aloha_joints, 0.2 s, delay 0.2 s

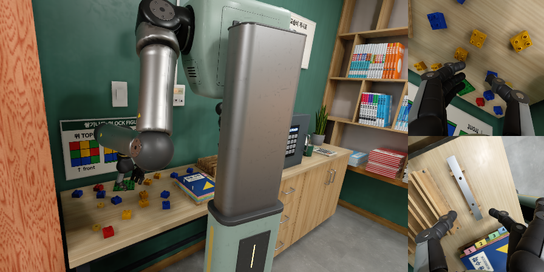R joints 66 38 -112 106 -72 -24 -12, 323 -236 98, -16 -17 -97, -98 16 13, 61, tips 0 -46 145, 23 102 129, 0 32 147, -23 102 129. L joints -33 6 25 120 -69 -60 -2, 277 294 94, 24 -11 -96, -55 80 -23, 40, tips 0 29 145, 23 -28 147, 0 -28 147, -23 -28 147. Torso joints 915. Base. Camera -562 388 534, 86 -43 -26, -43 -90 7
[-0.572, 0.099, 0.428, 2.093, -1.213, -1.052, -0.029, 0.32, 0.000, 0.029, 0.145, 0.023, -0.028, 0.147, 0.000, -0.028, 0.147, -0.023, -0.028, 0.147, 1.143, 0.662, -1.959, 1.846, -1.258, -0.417, -0.207, 0.48, 0.000, -0.046, 0.145, 0.023, 0.102, 0.129, 0.000, 0.032, 0.147, -0.023, 0.102, 0.129, 0.915, 0.000, 0.000, 0.000]

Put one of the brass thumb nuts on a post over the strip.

[-0.409, -0.075, 0.666, 1.974, -1.226, -1.234, 0.530, 0.31, 0.000, 0.029, 0.145, 0.023, -0.028, 0.147, 0.000, -0.028, 0.147, -0.023, -0.028, 0.147, 1.133, 0.580, -2.056, 1.835, -1.310, -0.603, -0.246, 0.33, 0.000, -0.032, 0.145, 0.023, 0.102, 0.129, 0.000, 0.026, 0.147, -0.023, 0.102, 0.129, 0.915, 0.000, 0.000, 0.000]
